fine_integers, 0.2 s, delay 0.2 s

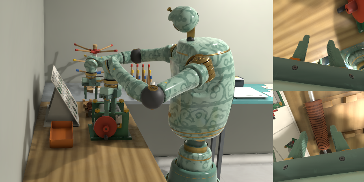R 571 -387 103, 0 0 -100, -99 -10 0, 50. L 465 197 196, 1 0 -100, -58 -81 0, 40. Base. Camera 504 1817 708, -9 -97 -25, -100 8 5
57070,-38740,10327,-23306,21024,18,5013,46465,19727,19572,29892,-9600,120,3982,0,0,0

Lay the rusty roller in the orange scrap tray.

57017,-36703,5540,-23211,21138,27,5013,46465,19720,19571,29891,-9604,113,3982,3,1,2
